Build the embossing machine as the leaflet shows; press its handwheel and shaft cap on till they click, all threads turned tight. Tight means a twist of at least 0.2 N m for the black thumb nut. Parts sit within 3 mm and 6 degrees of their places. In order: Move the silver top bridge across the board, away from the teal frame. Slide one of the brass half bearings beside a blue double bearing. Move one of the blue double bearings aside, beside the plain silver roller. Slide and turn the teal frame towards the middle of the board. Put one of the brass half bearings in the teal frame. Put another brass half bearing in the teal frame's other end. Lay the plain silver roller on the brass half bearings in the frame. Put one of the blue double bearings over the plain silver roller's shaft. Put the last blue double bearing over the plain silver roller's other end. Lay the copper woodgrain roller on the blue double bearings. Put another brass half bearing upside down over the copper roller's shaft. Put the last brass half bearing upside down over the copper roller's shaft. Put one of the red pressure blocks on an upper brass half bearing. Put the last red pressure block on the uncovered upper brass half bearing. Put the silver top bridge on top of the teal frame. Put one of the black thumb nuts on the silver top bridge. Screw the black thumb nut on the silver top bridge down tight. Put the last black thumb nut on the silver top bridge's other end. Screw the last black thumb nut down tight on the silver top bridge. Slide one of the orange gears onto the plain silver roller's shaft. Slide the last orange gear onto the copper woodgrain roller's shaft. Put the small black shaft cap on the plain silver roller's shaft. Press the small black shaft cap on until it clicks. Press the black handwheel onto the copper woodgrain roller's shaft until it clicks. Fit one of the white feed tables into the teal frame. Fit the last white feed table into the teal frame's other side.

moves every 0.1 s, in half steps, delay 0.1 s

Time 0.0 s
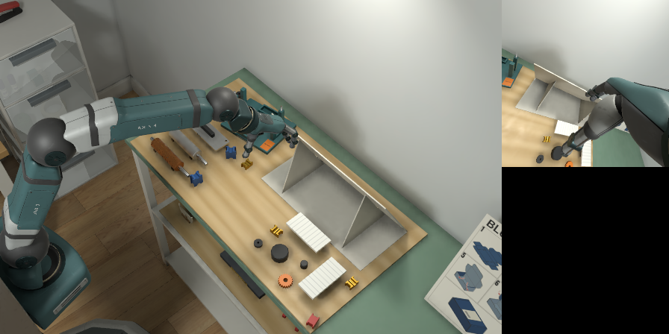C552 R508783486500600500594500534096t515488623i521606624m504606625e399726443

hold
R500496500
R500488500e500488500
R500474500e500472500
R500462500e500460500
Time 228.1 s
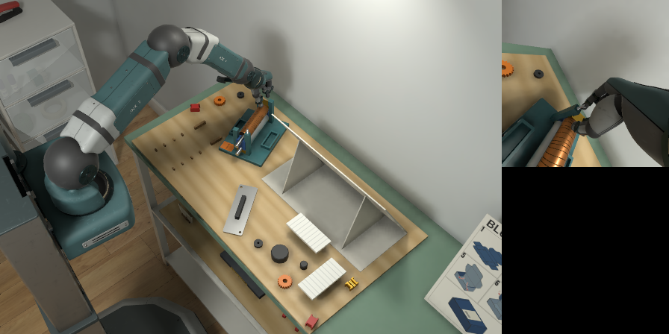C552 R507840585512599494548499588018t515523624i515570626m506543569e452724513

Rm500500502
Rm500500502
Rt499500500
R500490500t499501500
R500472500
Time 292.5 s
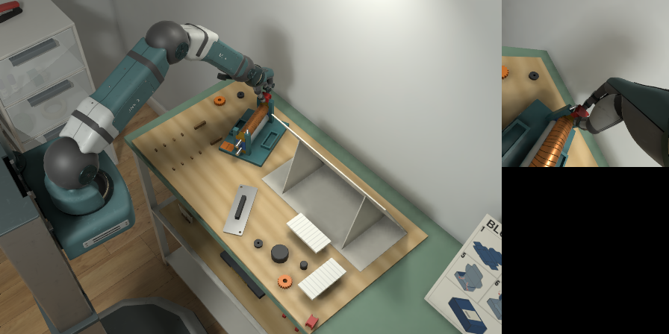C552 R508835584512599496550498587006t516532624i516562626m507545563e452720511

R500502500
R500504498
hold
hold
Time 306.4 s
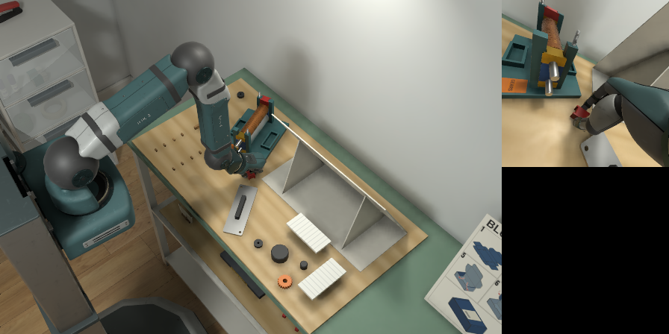C552 R496863528493598518593500538007t516531624i516561625m506545563e466724498

R499500504482474491500t501507498i501494498
R499500504482472491500t500505499i500495499m500500501
R499500504484472488500m500500502
R497500505484472488500t500504499i501495499m500499503
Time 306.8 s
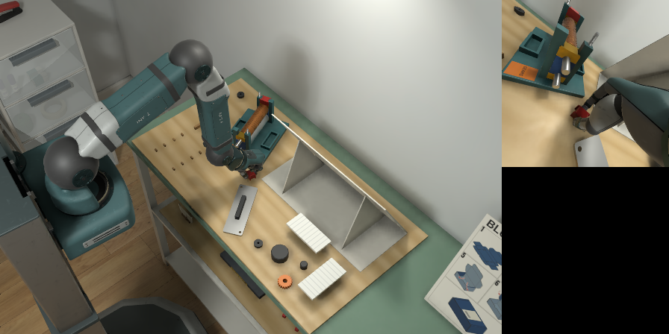C552 R496863528497600505584500555008t517530624i515562626m506545563e466723499

R496500503484472488500m500499503
R496502503486472488500t500503499m500500503
R496502503486472486500i500496499
R494502503488474486500t499503500m500500502
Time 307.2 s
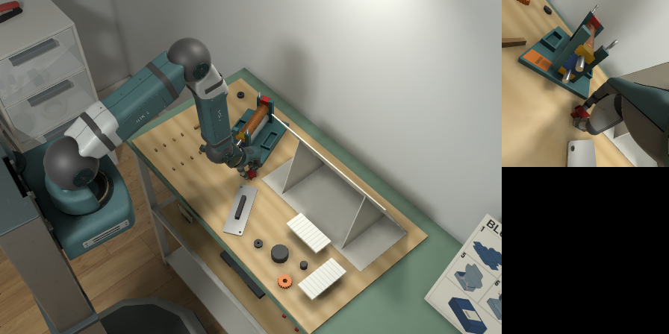C552 R496863528506600494571500571008t517530624i516562626m506544567e465723500

R496500501492482491500m500500502
hold
hold
Rm500500501
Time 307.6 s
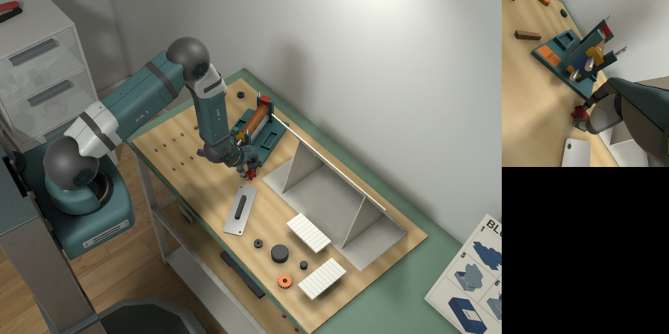C552 R495863528513599490563500578008t516530625i515562626m507544569e464723501

Rt500505498i501495498
Rt500510497i502490497
R502500500500500500500t500515495i502485495m500500498
Rt500516495i502484495m500500497
Rm500500497
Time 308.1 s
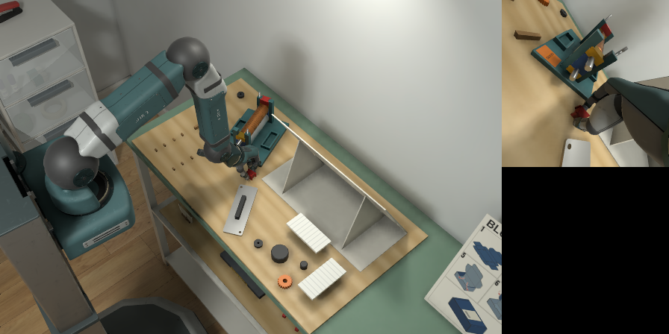C552 R495863528512599490563500578007t516531624i515562625m507544569e464723501

Rm500500497
Rm500500497
R500498500
R498486500m500501498
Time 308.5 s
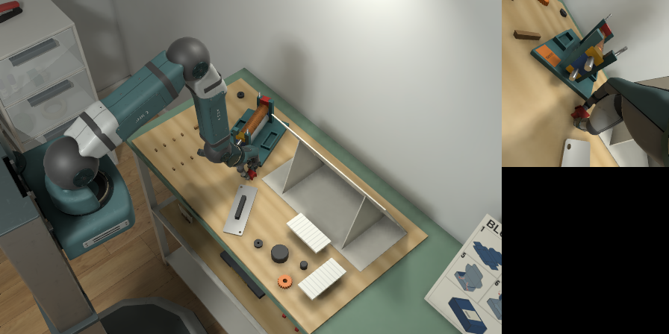C552 R495863528512599490563500578007t515531624i515561626m507544565e464723501

R498470500
R499448504
R497430509500498500500
R498414512
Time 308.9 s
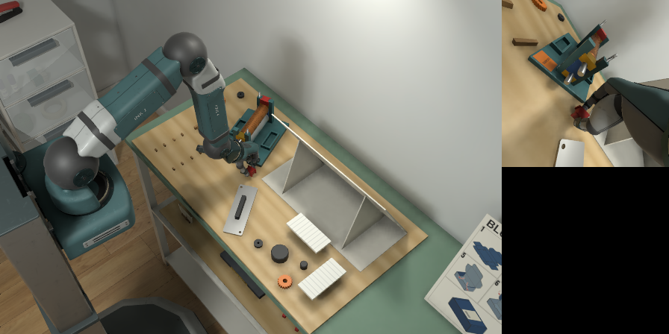C552 R495857528512599490563500578007t515531624i515561626m507545563e462718499

R496404515500496500500
R495398517
R493400521498494500500
R489416534498492500500
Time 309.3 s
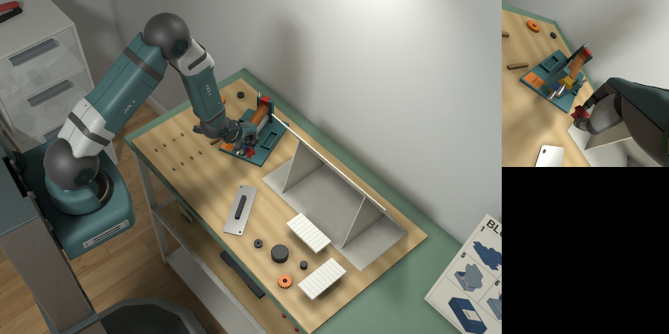C552 R494837531513599491561499579007t515531624i515561626m507545563e454701495

R488436547500490500500
R485470557500490500500
R482498562500488500500
R483520554500490500500
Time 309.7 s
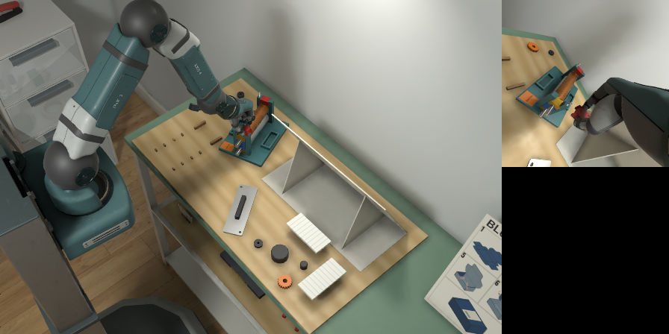C552 R492824540514599491555500583007t515531624i515561626m507545563e446692493

R487528543500492500500
R492526526
R496516511
R498508502
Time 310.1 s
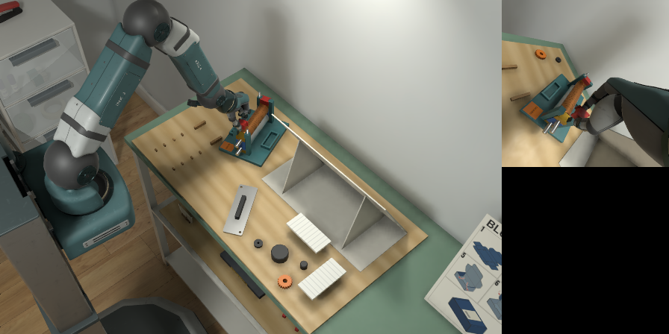C552 R490829549514599492550500587007t515531624i515561626m507545563e446696499

R498502500
R498500500500500500500
hold
R500500500
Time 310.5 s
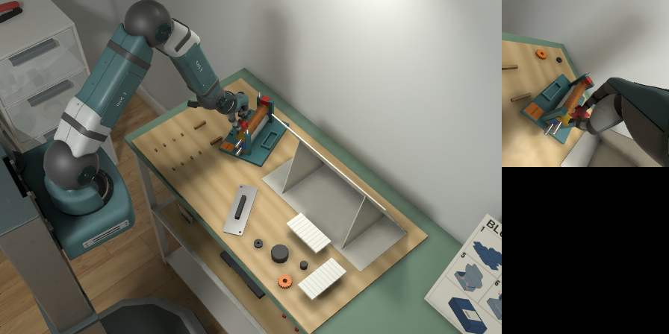C552 R489830550514599492550500587007t515531624i515561626m507545563e446697499

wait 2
R498504500500498498500
R498510502501496496500
R498516502501496496500
R498518502
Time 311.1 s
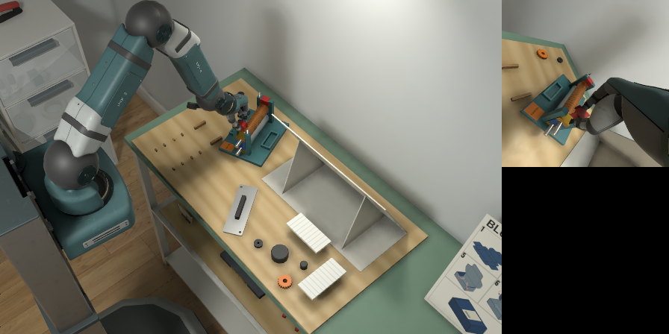C552 R489831550516598493549499587007t515531624i515561626m507545563e446698500

R498516502500498498500
R498516500
R500512500
hold
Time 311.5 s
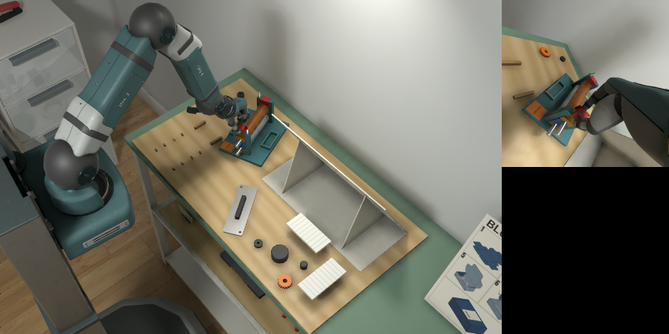C552 R489835550517598493547499588007t515531624i515561626m507545563e447701502

R500502502
R500502502
R500502500
R499500496
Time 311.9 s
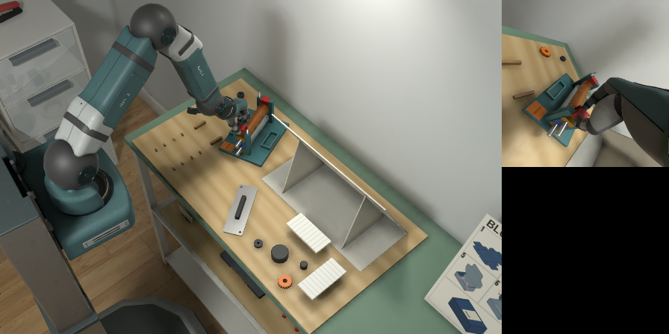C552 R489835550517598493547498588007t515531624i515561626m507545563e448702502

R499500496
R500500500
R500502502
R500502502
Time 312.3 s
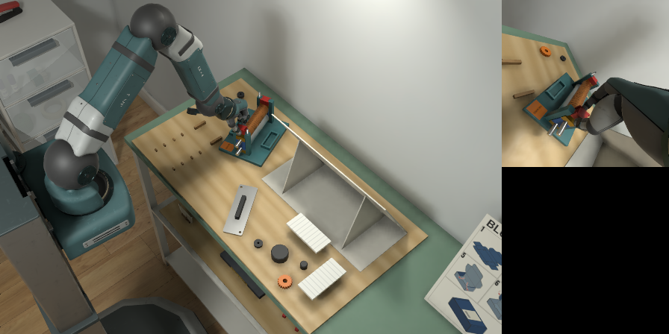C552 R489835550517598493547498588007t515531624i515561626m507545563e448702502

R500504500
R500504500
hold
hold
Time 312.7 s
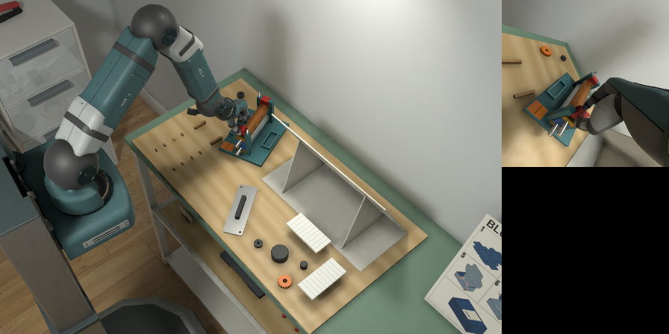C552 R489836550517598493547498588007t515531624i515561626m507545563e448702502

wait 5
R500508498
R500516498
R500518500
R500514500
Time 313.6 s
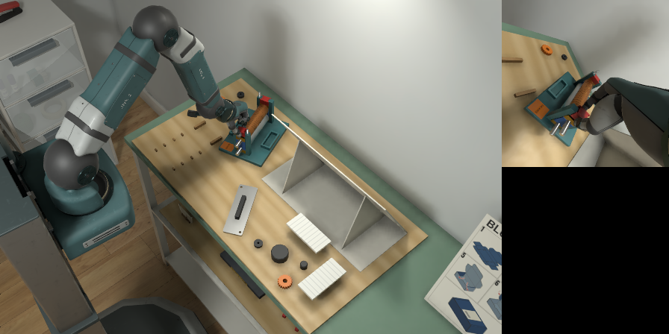C552 R489838550517598493547498588007t515531624i515561626m507545563e449704503

hold
R500502500
R500502500
R498502500
hold
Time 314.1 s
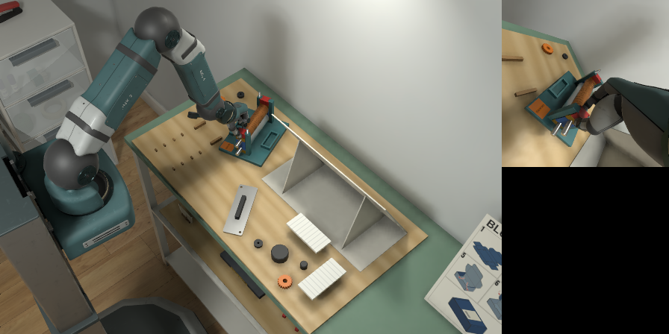C552 R489839550517598493547498588007t515531624i515561626m507545563e449705504

Rt502511497i502489496
Rt501503499i501497499
Rt500499500i500501500
Rt500497500i500503500
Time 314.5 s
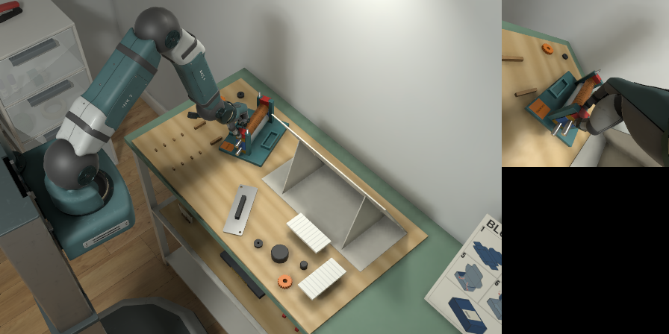C552 R489839550517598493547498588008t514531624i515562625m507545563e449705504

Rt500495500i499507500m500500501
Rt501494500i500508500m500501503
Rt501497500i500508500m500499507
Rm500499504
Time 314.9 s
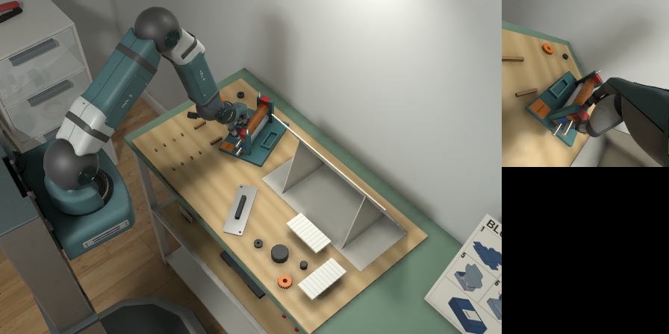C552 R489840550517598493547498588015t515525624i515566625m507545564e449705504

R502502500m499498507
hold
hold
R502498500i499501501m500501502
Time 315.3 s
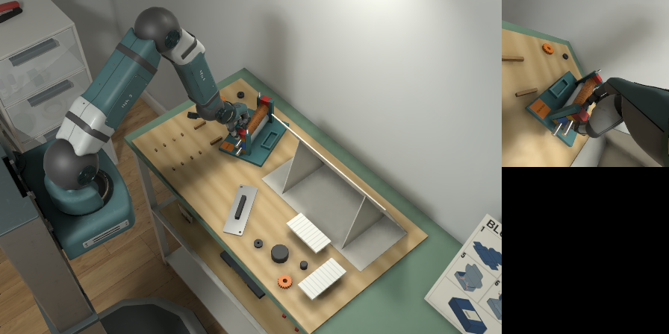C552 R489840550517598493547498588017t515524624i516571625m506543572e449705504

R502482500
R504466499i499499500
R509458494499496496500i500497500
R518460487498494490500
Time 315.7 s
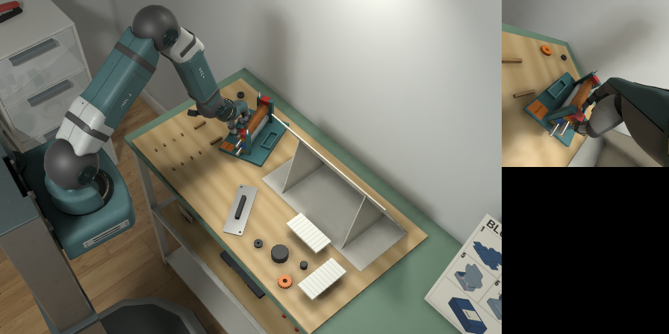C552 R489836550517598493547498588018t515524624i515572626m506544574e448702502

R531470477497490482500
R535482464494486479500t500494500i500505499
R534492446491484473500t500482500i500517499
R523500429491484471500t500471500i500528500
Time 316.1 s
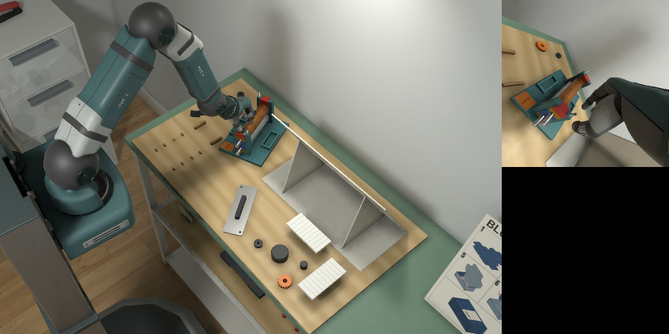C552 R495830546528596492541496591019t515523624i515571626m506544574e448698498

R508506414491486471500t500474500i500524500
R494512406489488473500i500514499
R482526406490492475500
R475538409490494479500
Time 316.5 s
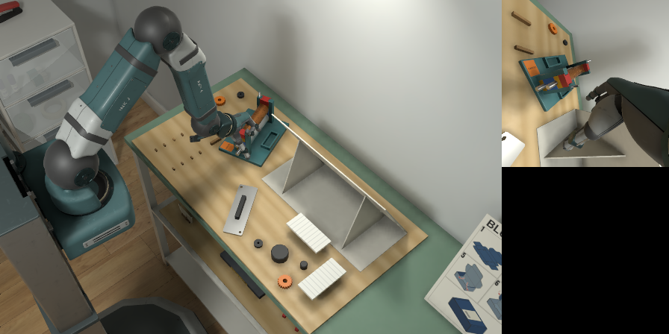C552 R497830529548587489530495595064t515493625i515600625m506544574e452698493

R467552414491496483500
R464562421491496485500
R461564423491498485500
R462562429492498487500
